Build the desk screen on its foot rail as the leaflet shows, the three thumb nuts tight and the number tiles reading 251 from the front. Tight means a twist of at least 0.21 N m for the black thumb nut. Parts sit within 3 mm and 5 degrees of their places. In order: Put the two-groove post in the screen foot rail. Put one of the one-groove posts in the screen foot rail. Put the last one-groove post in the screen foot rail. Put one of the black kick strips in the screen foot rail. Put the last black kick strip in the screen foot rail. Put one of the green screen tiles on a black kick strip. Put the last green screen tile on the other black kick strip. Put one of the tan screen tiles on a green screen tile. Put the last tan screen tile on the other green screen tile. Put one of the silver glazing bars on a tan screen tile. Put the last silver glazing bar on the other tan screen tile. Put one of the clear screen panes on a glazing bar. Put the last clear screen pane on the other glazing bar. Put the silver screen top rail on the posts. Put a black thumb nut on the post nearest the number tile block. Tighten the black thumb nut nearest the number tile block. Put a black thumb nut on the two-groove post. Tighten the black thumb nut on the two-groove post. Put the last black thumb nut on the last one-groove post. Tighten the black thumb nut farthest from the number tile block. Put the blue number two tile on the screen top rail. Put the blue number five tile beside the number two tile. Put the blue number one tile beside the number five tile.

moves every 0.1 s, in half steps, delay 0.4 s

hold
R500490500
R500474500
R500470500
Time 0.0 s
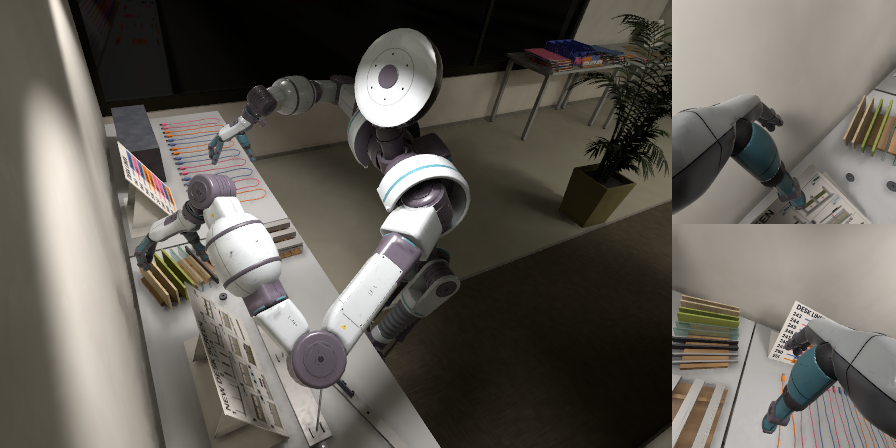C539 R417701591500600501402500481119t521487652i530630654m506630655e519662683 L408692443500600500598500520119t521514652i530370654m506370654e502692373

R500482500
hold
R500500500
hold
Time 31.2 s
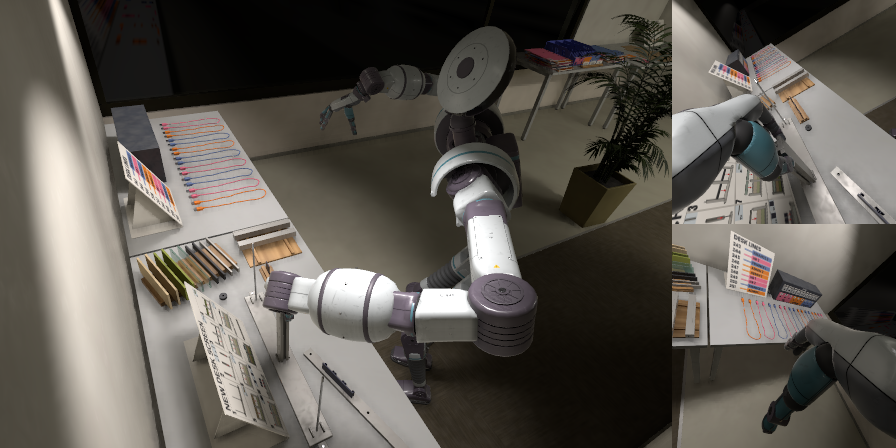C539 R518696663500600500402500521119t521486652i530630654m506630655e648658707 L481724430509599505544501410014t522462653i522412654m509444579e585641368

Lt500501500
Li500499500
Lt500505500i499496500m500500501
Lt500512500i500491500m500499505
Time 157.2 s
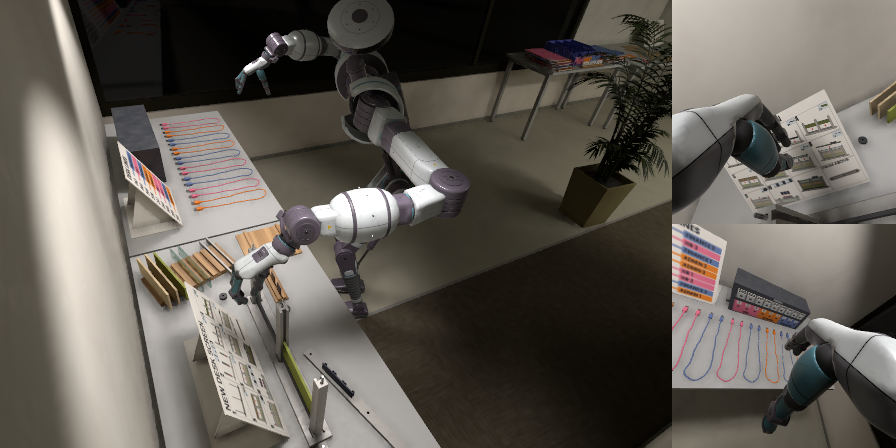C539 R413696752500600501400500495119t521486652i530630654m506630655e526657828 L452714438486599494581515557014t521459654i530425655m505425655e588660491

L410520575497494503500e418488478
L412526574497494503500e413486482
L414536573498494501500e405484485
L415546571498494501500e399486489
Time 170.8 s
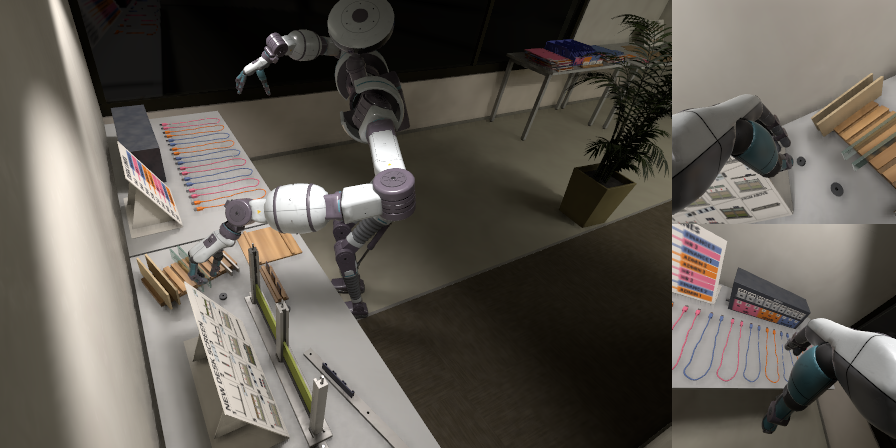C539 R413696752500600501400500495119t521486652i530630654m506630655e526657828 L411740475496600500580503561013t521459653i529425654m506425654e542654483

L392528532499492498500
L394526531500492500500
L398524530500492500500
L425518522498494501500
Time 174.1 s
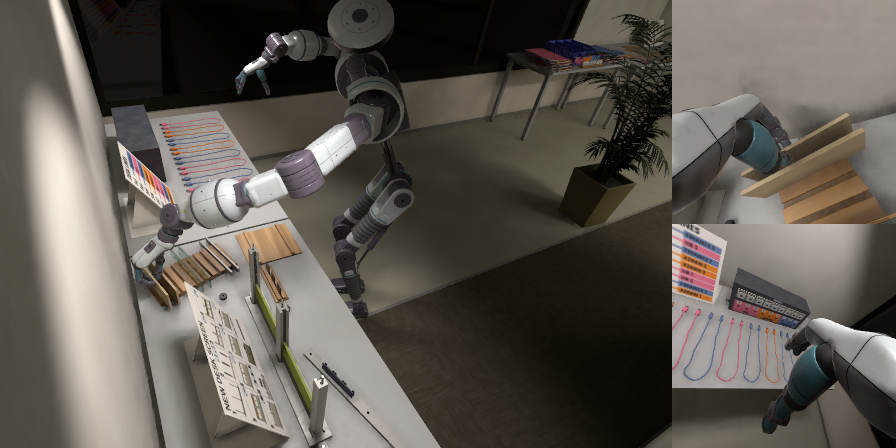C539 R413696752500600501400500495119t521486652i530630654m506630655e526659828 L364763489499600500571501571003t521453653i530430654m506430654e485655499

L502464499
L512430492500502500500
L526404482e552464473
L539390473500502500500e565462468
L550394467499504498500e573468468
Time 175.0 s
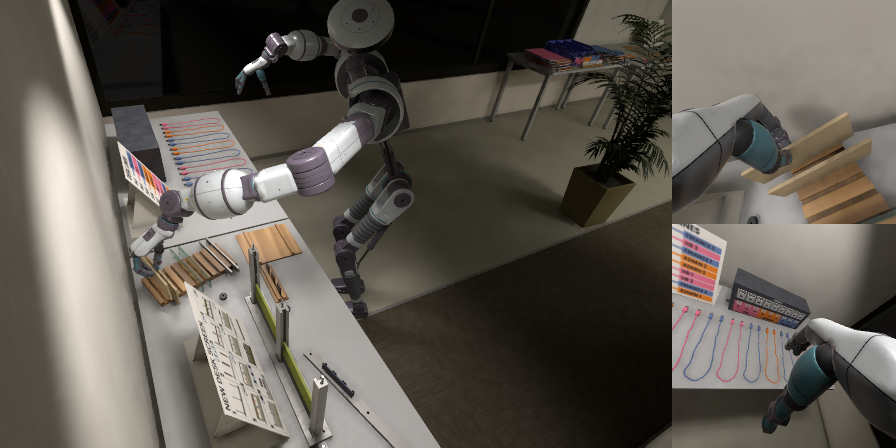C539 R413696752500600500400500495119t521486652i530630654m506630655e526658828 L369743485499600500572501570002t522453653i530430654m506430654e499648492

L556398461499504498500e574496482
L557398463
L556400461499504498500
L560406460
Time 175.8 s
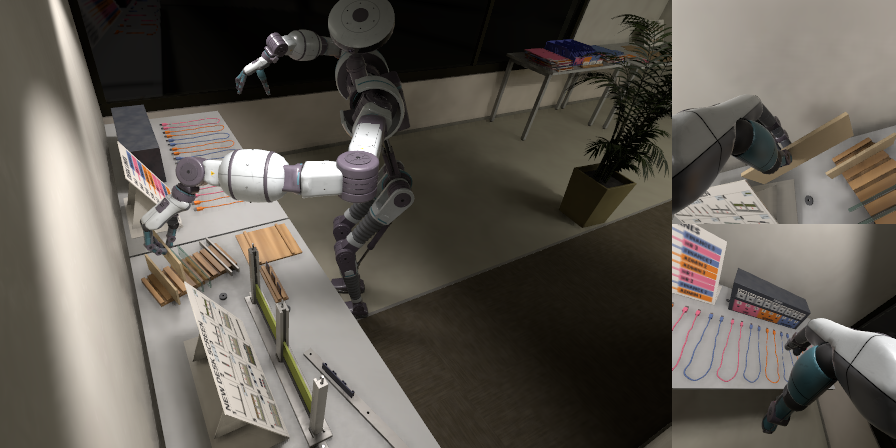C539 R413696752500600500400500495119t521486652i530630654m506630655e526658828 L392704470499600499575501566002t522453653i530430654m506430654e529646484

L597494434501506497500e584542504
L597496433500506500500e579546506
L597496434500506500500e577544509
L599494431499506498500e570540511
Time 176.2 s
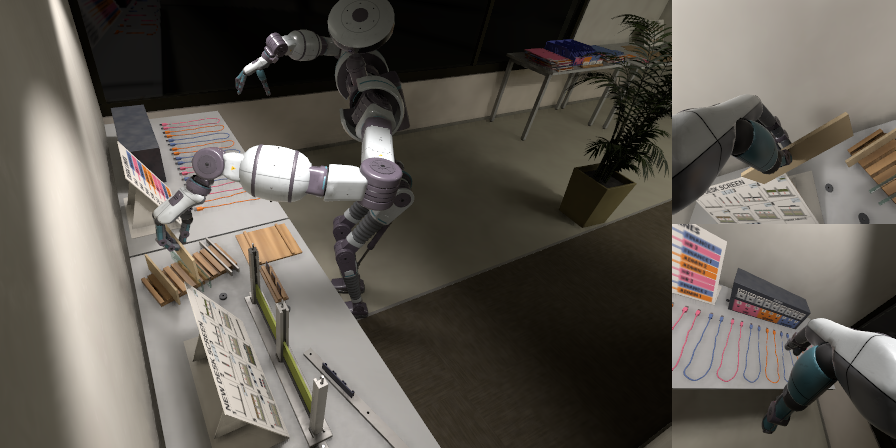C539 R413696752500600500400500495119t521486652i530630654m506630655e526658828 L409693459500600498577501563002t522453653i530430654m506430654e546652483

L599498431499506498500
L599496433499506498500
L599496433499508498500
L597494433499508498500e550532516
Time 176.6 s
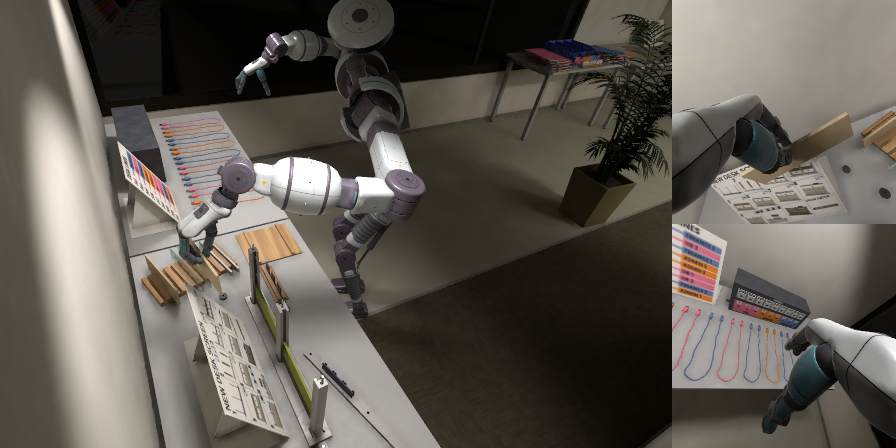C539 R413696752500600500400500495119t521486652i530630654m506630655e526658828 L428692446500600498580501560002t522453653i530430654m506430654e562661485

L597496433499506498500e547534517
L597496433499506498500e542530517
L599496433497506499500t501484494e540522516
L599496433499506498500e535518515
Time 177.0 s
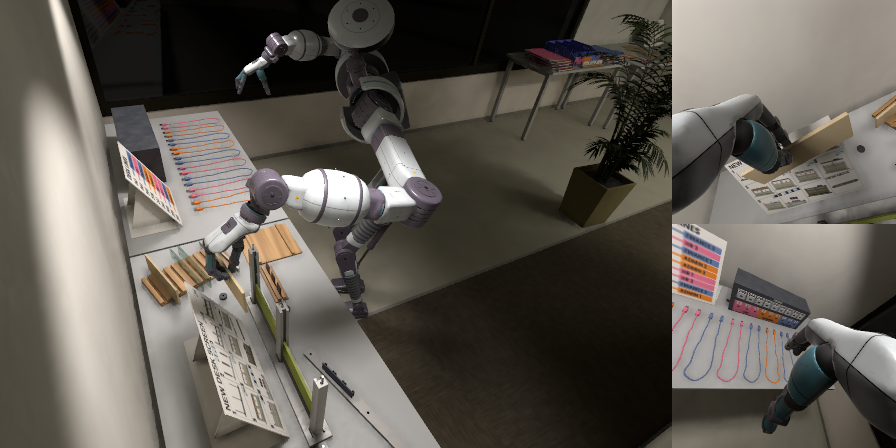C539 R413696752500600500400500495119t521486652i530630654m506630655e526658828 L449692432501600497583501555002t522453653i530430654m506430654e574667488

L597494433499506498500e528516513
L597496433499506498500
L597494433497506499500
L594498437499506498500
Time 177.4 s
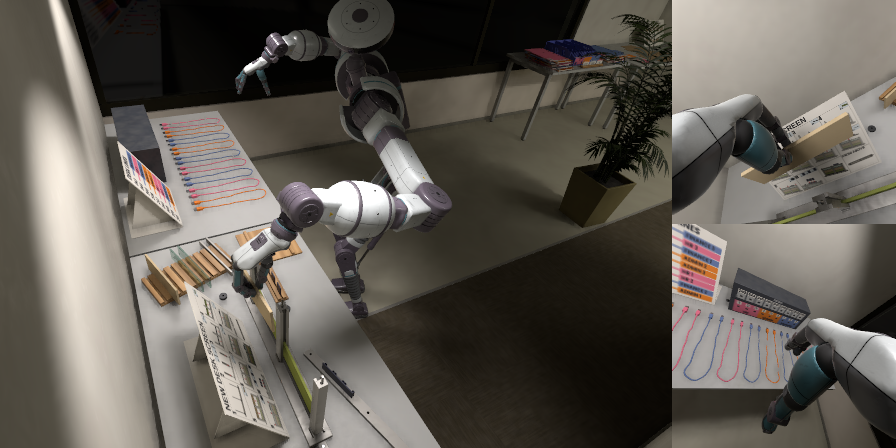C539 R413696752500600500400500495119t521486652i530630654m506630655e526658828 L468691419501600496586501552002t522452653i530430654m506430654e582673491

L568502452e506506504
L539504471
L513506489497500499500
L503506497
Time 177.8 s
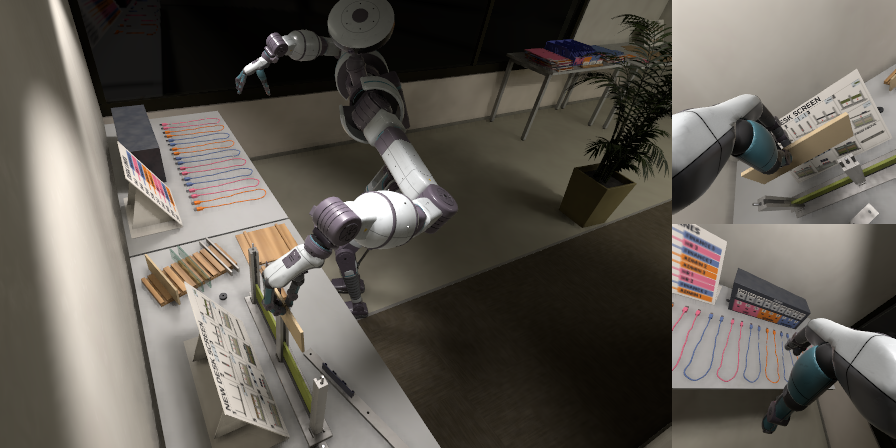C539 R413696752500600500400500495119t521486652i530630654m506630655e526659828 L488691405501600496588501548002t522453653i530430654m506430654e586674493

hold
hold
hold
L497526503498502505500
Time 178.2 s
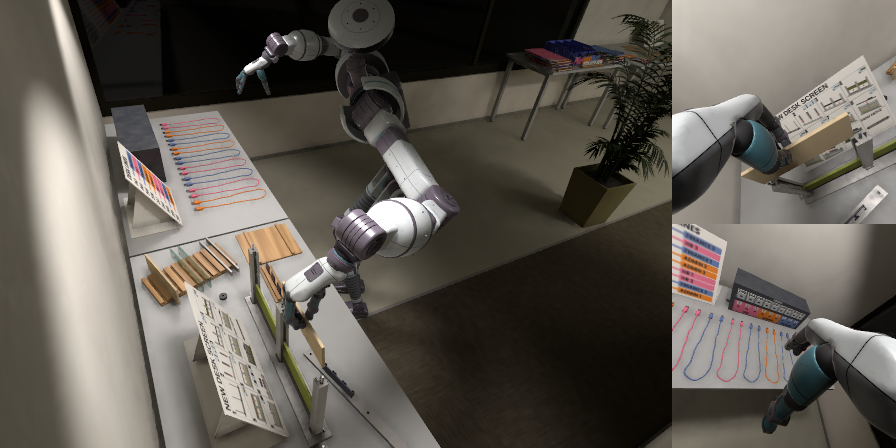C539 R413696752500600501400500495119t521486652i530630654m506630655e526658828 L496692400501600495588501547002t522453653i530430654m506430654e586675493

L496552506496502508500t501484495i499511496m501506497
L499560504496502508500
L499546503e510524509
L499528503
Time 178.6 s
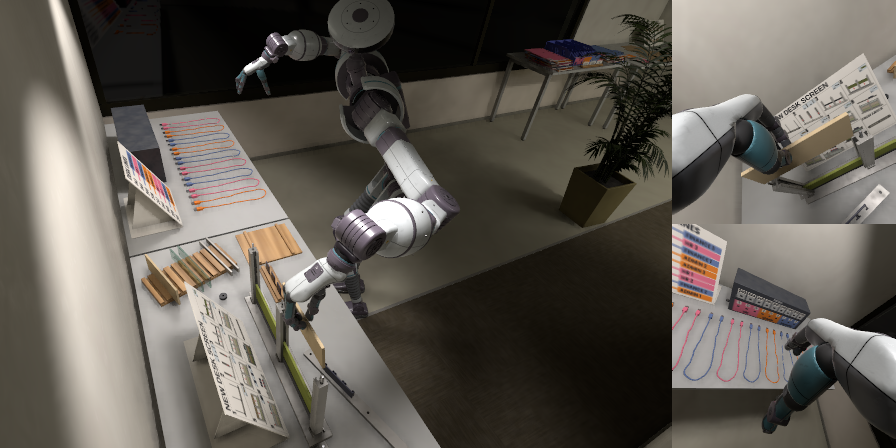C539 R413696752500600501400500495119t521486652i530630654m506630655e526658828 L496693400501600495589502546002t522453653i530430654m506430654e587676494

L497514503503500501500
L500510500506500504500
L502512495508500506500
L504512492508500504500
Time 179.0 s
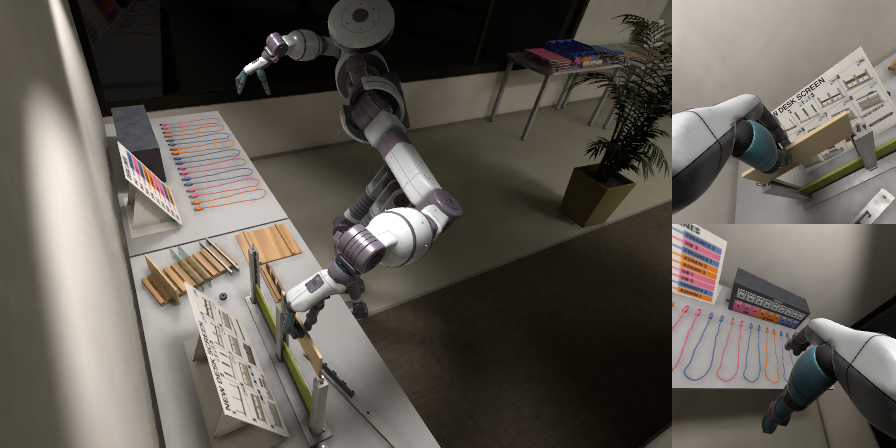C539 R413696752500600501400500495119t521486652i530630654m506630655e526658828 L495703401498600493589505546002t521453653i529430654m506430654e590681496

hold
L499502498
hold
hold
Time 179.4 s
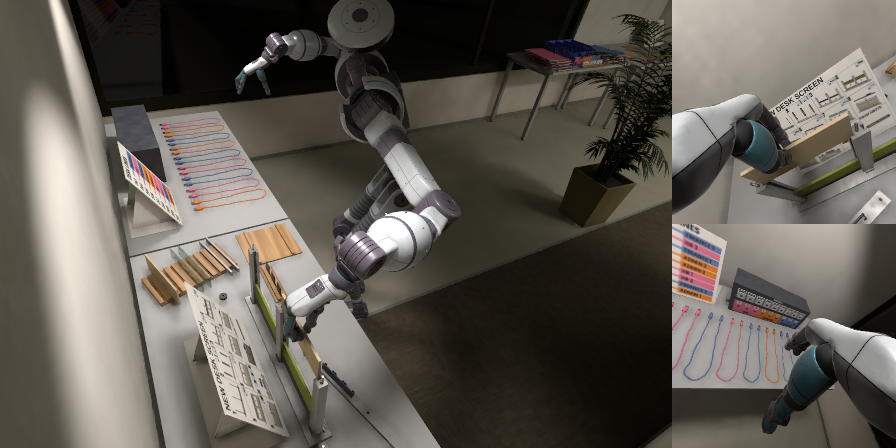C539 R413696752500600501400500495119t521486652i530630654m506630655e526658828 L495705401495600498589506546002t521453653i529430654m506430654e589681496

hold
hold
L502538499
L503578501501500502500e508530512
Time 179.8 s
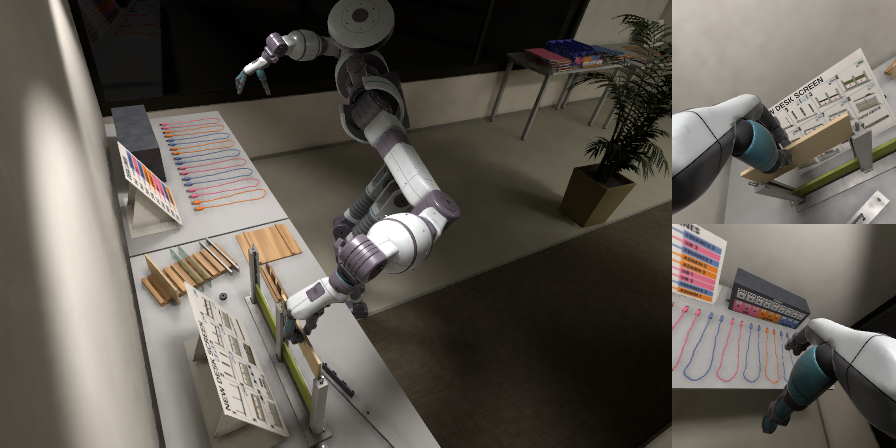C539 R413696752500600501400500495119t521486652i530630654m506630655e526658828 L495706400495600498589505546002t521453653i529430654m506430654e589681496

L506604500e510538516
L504602499e513522512
L503600501501500502500e516506509
L503596503e511508507
L503570501
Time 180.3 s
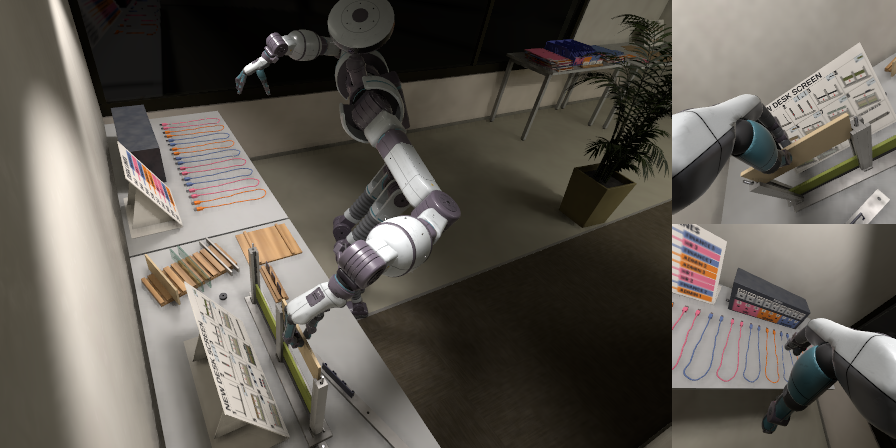C539 R413696752500600501400500495119t521486652i530630654m506630655e526658828 L496715401495600498589505546002t521453653i529430654m506430654e590685497

L502540499
L500522500501500502500
L501520502
hold
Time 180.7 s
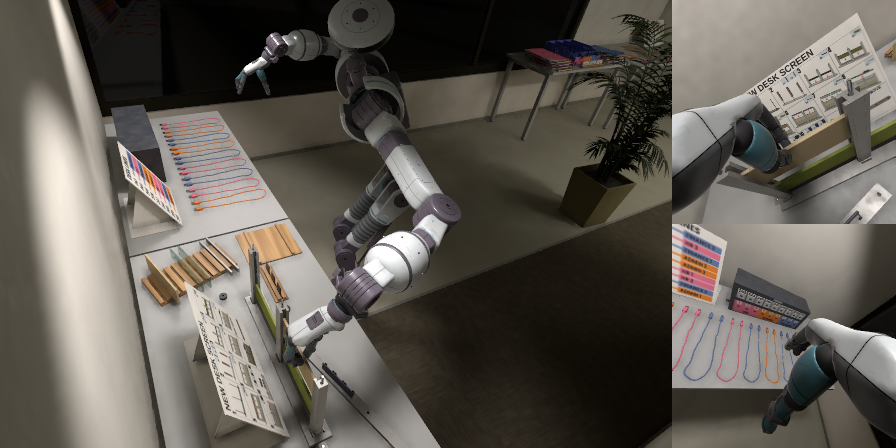C539 R413696752500600501400500495119t521486652i530630654m506630655e526658828 L496735401494600499589505546002t521453653i529430654m506430654e592687499

L500504500
hold
hold
Lt501492498i500506498m500503499
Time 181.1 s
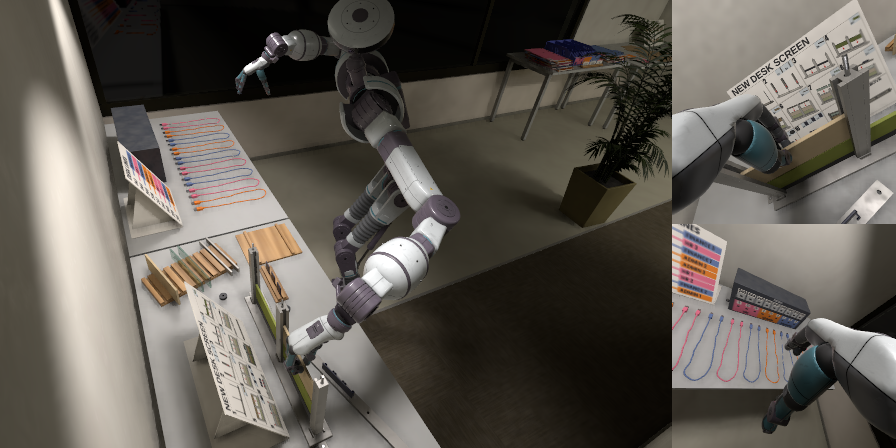C539 R413696752500600501400500495119t521486652i530630654m506630655e526658828 L496740401494600499589506546002t521453653i529430654m506430654e592688499

Lt500499500i500501500m500501500
Lt500501500i500499500m500499500
hold
Lt500500499i500499500m500499500
Lt500501500i500499500m500499500
Lt500503500i500496500m500496500
Lt500503500
Lt500503500i500498500m500498500
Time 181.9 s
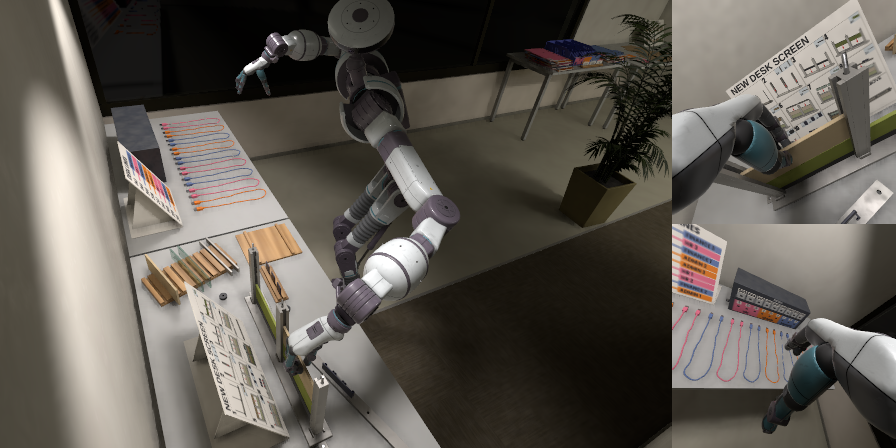C539 R413696752500600501400500495119t521486652i530630654m506630655e526658828 L496741401494600499589506546006t521455653i529428655m506428654e592688499

hold
Li500501500
hold
hold
L490458508500498500500
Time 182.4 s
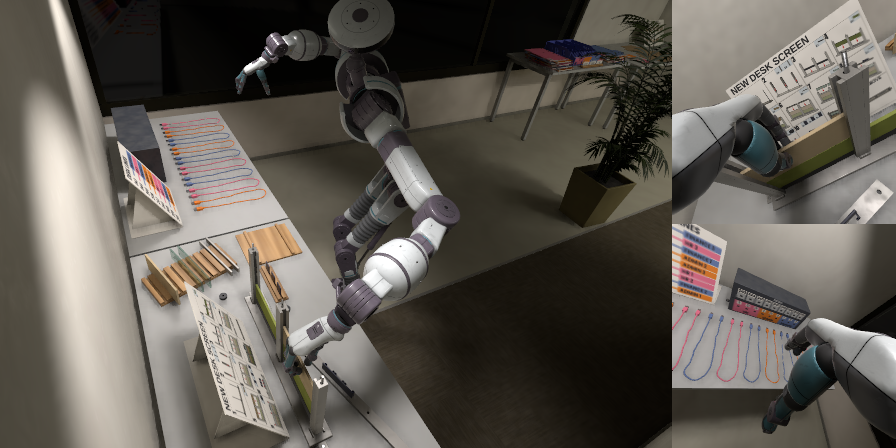C539 R413696752500600501400500495119t521486652i530630654m506630655e526658828 L496741401494600499589506546013t521458653i529425655m506425654e592688499

L475418519e504478494
L448408540499496498500m499500500e501472491
L429432557e497476491
L413446567501494497500e489474487
L409452566502494499500e482476485
L405460568502494499500e475478483
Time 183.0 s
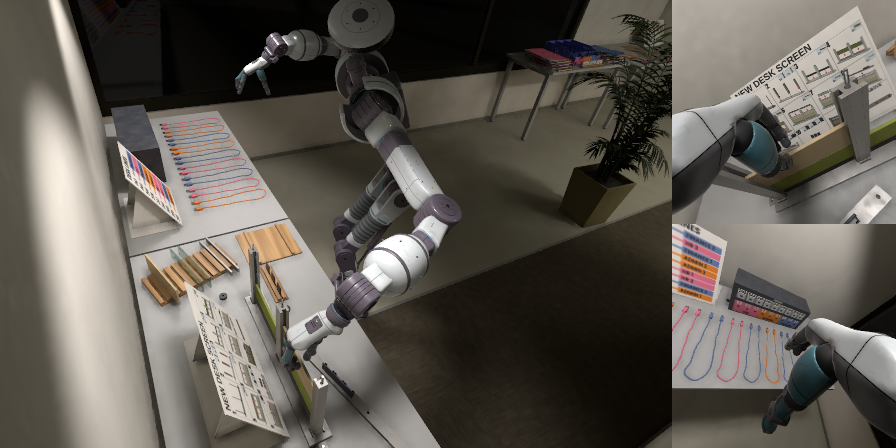C539 R413696752500600501400500495119t521486652i530630654m506630655e526658828 L493730403493600499588506547013t521458653i529426655m506425654e593685498

L408472571502494499500e472478482
L405476572500494500500e468478482
L405480572500494500500e460472478
L403482573500494500500e456470477
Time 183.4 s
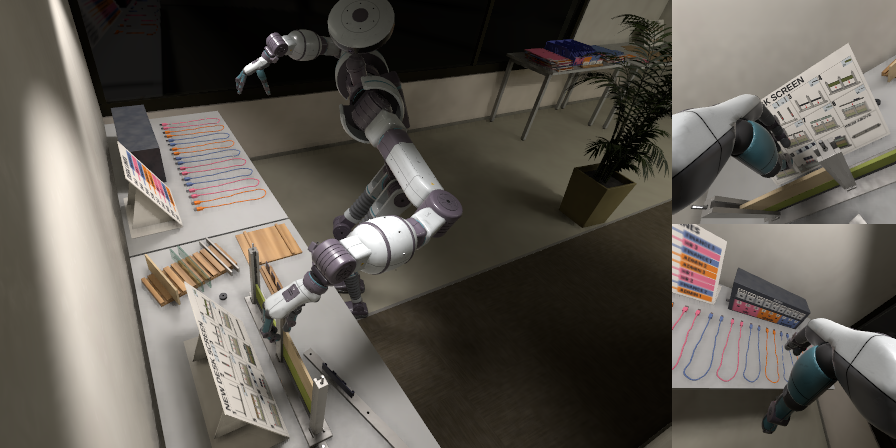C539 R413696752500600501400500495119t521486652i530630654m506630655e526657828 L476719416495600499586505550013t521458653i529426655m505425654e590680496

L403488575501494497500e447472476
L403484573502494499500e441472477
L403484573500494500500e439466477
L405482572500494500500e432458477
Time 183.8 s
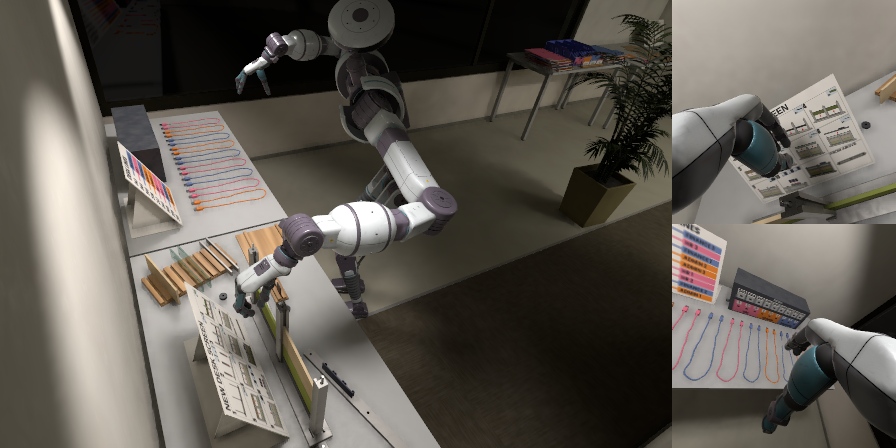C539 R413696752500600501400500495119t521486652i530630654m506630655e526658828 L457715430496600499584504554013t521458653i529426655m505425654e582675491

L405484572500494500500e429454479
L403486573502494499500e421456481
L405494572500494500500
L408516569500494500500
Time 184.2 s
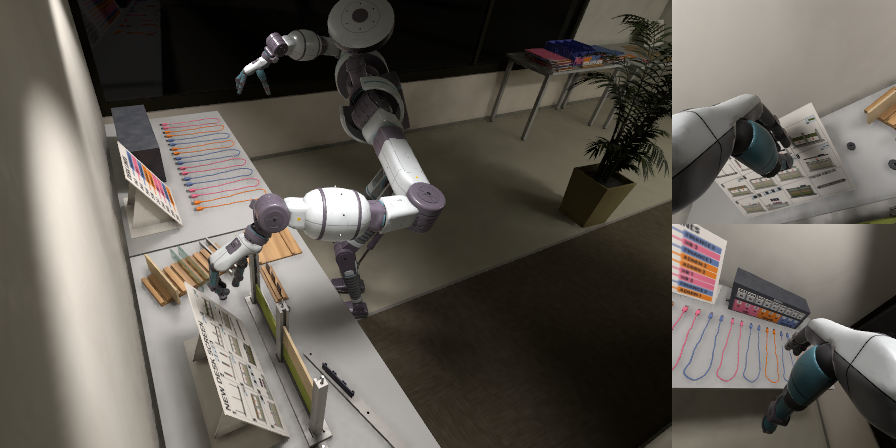C539 R413696752500600501400500495119t521486652i530630654m506630655e526658828 L437712444496600499581503558013t521458653i529426655m505425654e570668487

L413544565499494498500
L418564561502494499500
L420568560500494500500
L422572560500494500500
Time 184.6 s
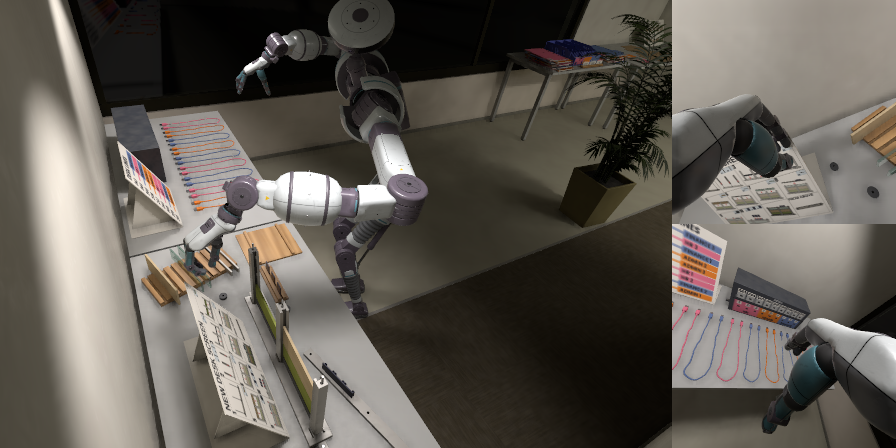C539 R413696752500600501400500495119t521486652i530630654m506630655e526658828 L418709459497600499579503562013t521458653i529426655m505425654e553658483

L420570560500496500500
L422572560500496500500e391466516
L422572560500494500500
L421568558501494502500
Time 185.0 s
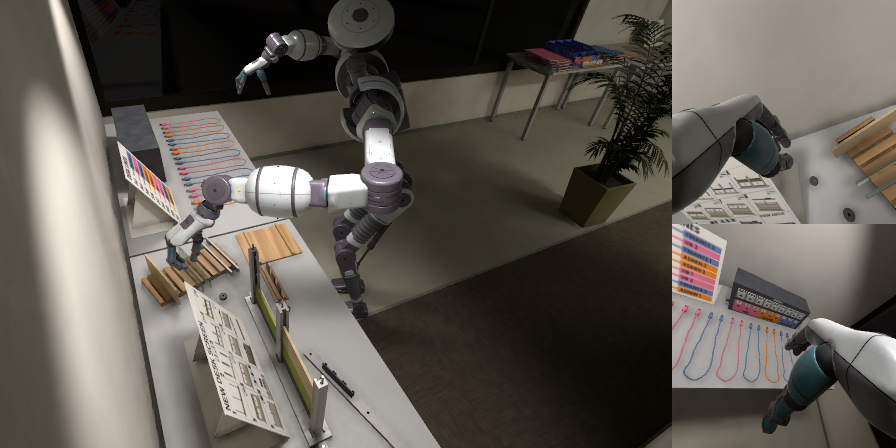C539 R413696752500600501400500495119t521486652i530630654m506630655e526658828 L402722471498600500576501565013t521458653i529426655m505425654e534650483

L422572560501494502500
L422572560500496500500
L425568557500496500500e398520541
L443550542500496500500e430536529
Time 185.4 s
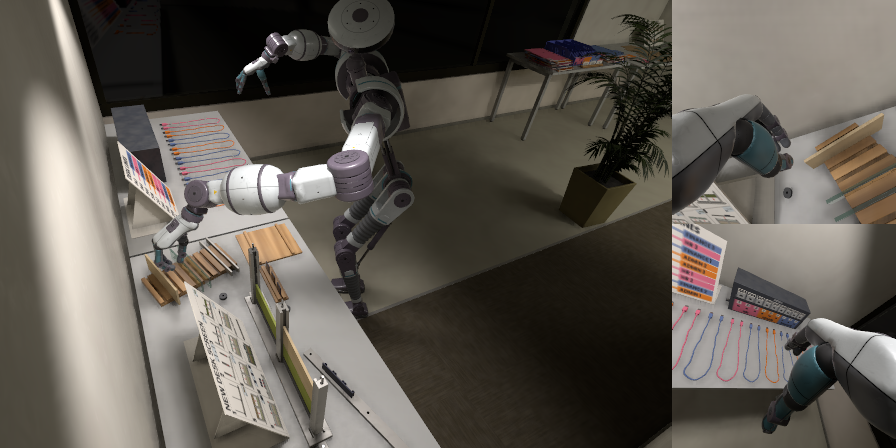C539 R413696752500600501400500496119t521486652i530630654m506630655e526658828 L385736483499600500574501568013t521458653i529426655m505425654e511644488

L466530525e465538515
L486512509e491522505
Re501498502 L495502504e497506503
hold
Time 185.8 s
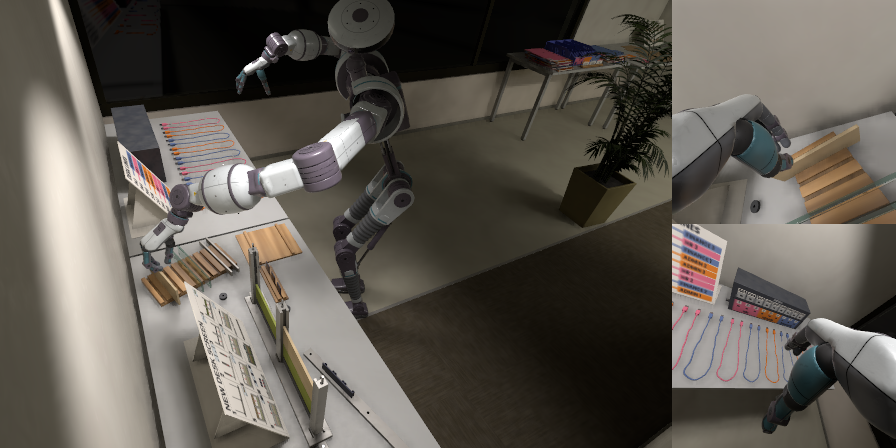C539 R413696752500600501400500495119t521486652i530630654m506630655e526658828 L370750495500600501571500570013t521458653i529426655m505425654e492648495

hold
hold
hold
hold
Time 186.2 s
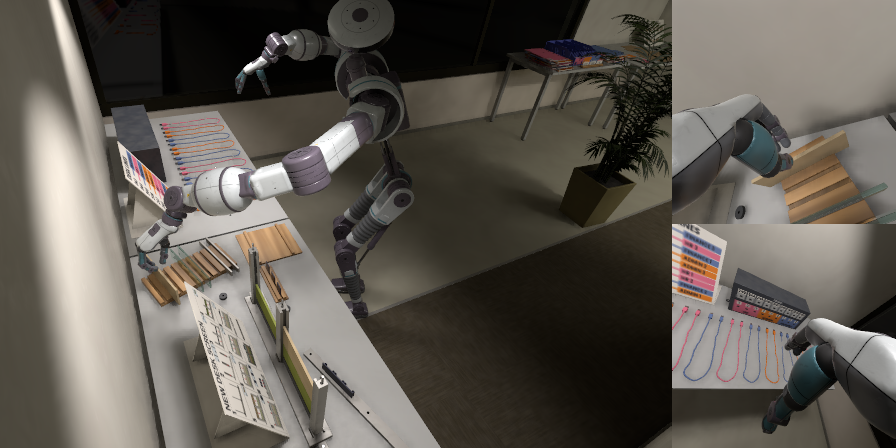C539 R413696752500600501400500495119t521486652i530630654m506630655e526658828 L367752497499600500571500570013t521458653i529426655m505425654e490650496

hold
hold
hold
hold
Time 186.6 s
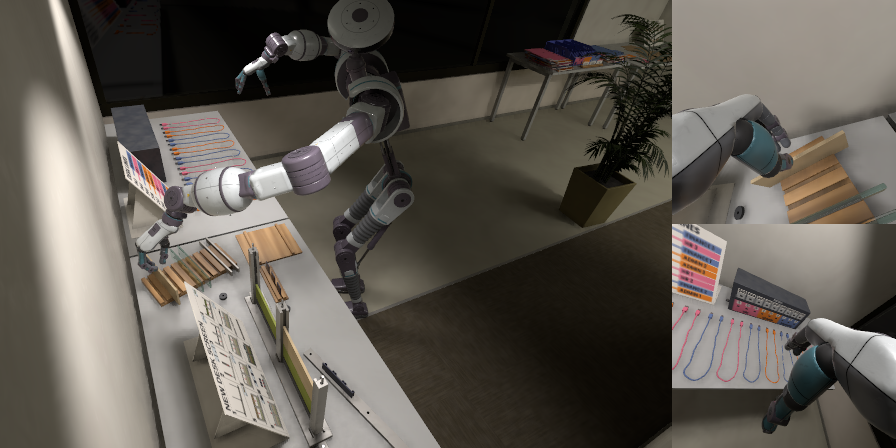C539 R413696752500600500400500495119t521486652i530630654m506630655e526658828 L367752497499600500571500570013t521458653i529426655m505425654e490650496

L502518499
L503538501
L503550501
L498542501
L498532501
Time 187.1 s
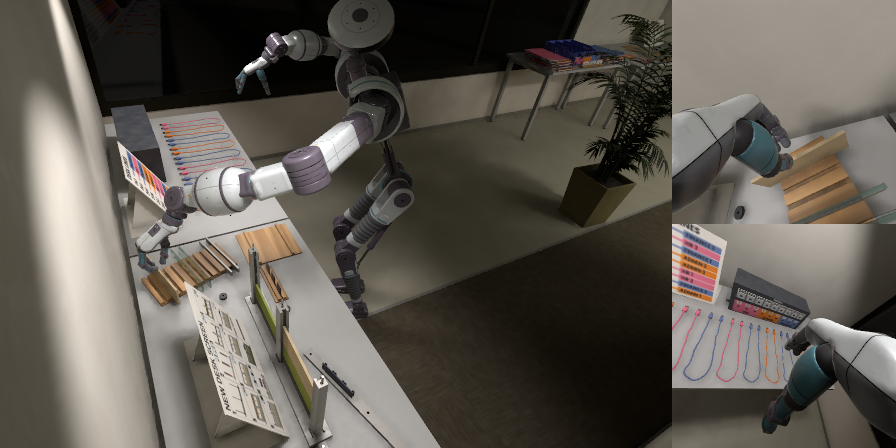C539 R413696752500600501400500495119t521486652i530630654m506630655e526658828 L367753497499600500571500570013t521458653i529426655m505425654e490651496

L498520501
L500510500
hold
hold
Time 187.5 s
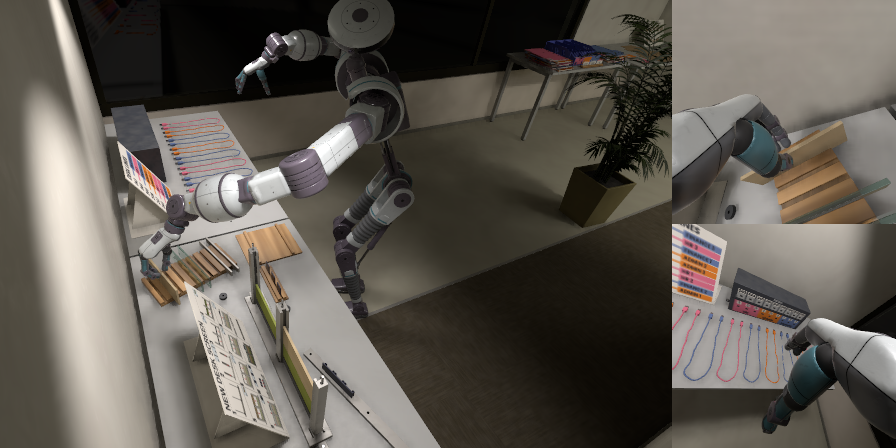C539 R413696752500600501400500495119t521486652i530630654m506630655e526658828 L367762497499600500571500570013t521458653i529426655m505425654e488654497

hold
hold
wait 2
L499500503
hold
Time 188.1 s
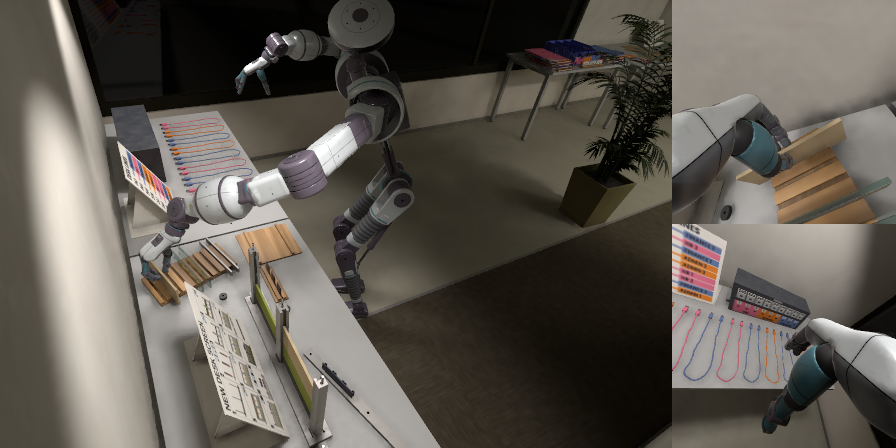C539 R413696752500600501400500495119t521486652i530630654m506630655e526658828 L367763497499600500571500570013t521458653i529426655m505425654e487655498

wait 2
Lt500498500i501502500m500502500
Lt500495500i501505500m500505500
Lt500495500i500505500
Lt500495500i500505500m500505500
Lt500500499i500501500m500502500
Lt501493498i500504498m501502499
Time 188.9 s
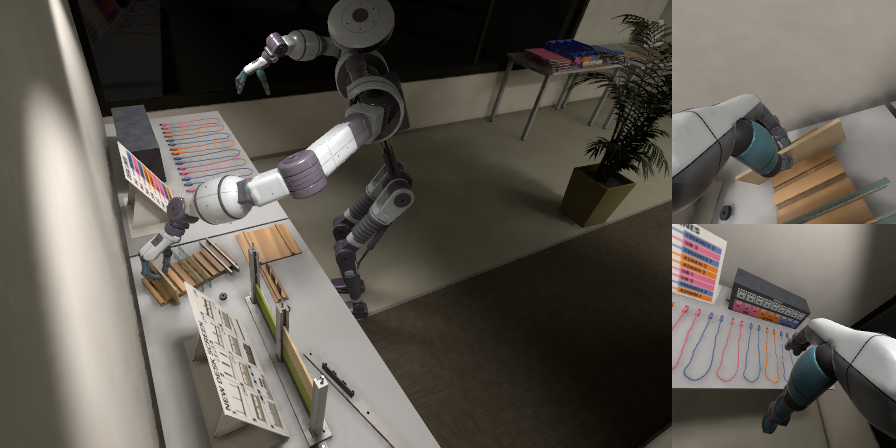C539 R413696752500600501400500495119t521486652i530630654m506630655e526658828 L367763497499600500571500570011t521458653i530427655m505426654e487655498

Lt502486496i499508497m501503498
Lt502481493i499511495m501505497
Lt502483494
Lt502483494i500512495m500506497
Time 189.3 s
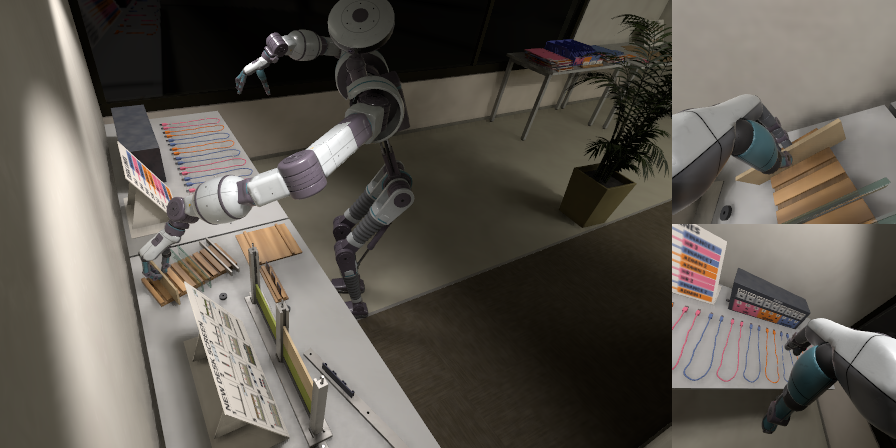C539 R413696752500600501400500495119t521486652i530630654m506630655e526658828 L367763497499600500571500570005t521456654i530430655m505430655e487655498

Li500512496
hold
hold
L500484500
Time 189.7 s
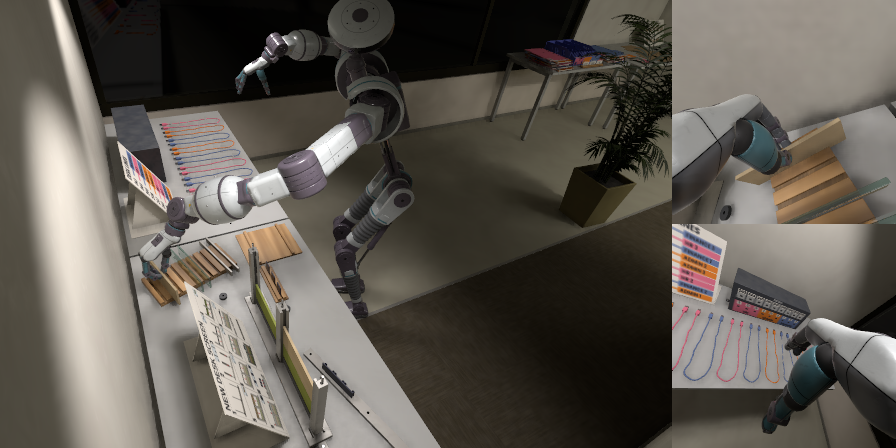C539 R413696752500600501400500495119t521486652i530630654m506630655e526658828 L367763497499600500571500570002t521453653i530431654m506430654e487655498

L506466498
L526440489500502500500e543472478
L550428480500504500500e571468466
L572424470500506500500
